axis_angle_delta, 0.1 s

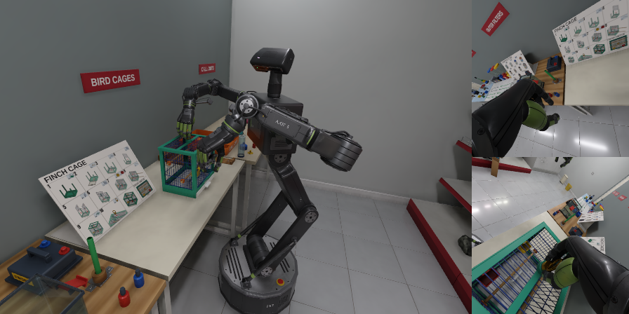R 417 -108 283, 5 -2 -100, 27 96 0, 18, tips 15 30 124, 21 63 125, 4 63 125, -13 57 122, -28 59 109. L 375 410 354, 0 0 -100, -100 1 0, 10, tips 15 -29 125, 15 -64 126, 6 -43 74, -9 -40 66, -22 -39 60. Base. Camera 461 1068 691, -22 -88 -41, -97 22 5

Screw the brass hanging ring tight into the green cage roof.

right position: 0.1 0.1 0.1; rotation: 0.07 0.00 -1.00 20.1; gripper: 0.3; thumb: 0.1 1.5 -0.4; index: -0.1 -1.0 -0.3; middle: 0.0 -0.6 -0.2; ring: 0.0 0.1 0.0; little: 0.0 0.0 0.0
left position: 0.1 0.0 0.0; gripper: 1.0; thumb: 0.0 0.1 0.0; index: 0.0 0.0 0.0; middle: 0.0 0.0 0.0; ring: 0.0 0.0 0.0; little: 0.0 0.0 0.0
base: 0.0 0.0 0.0
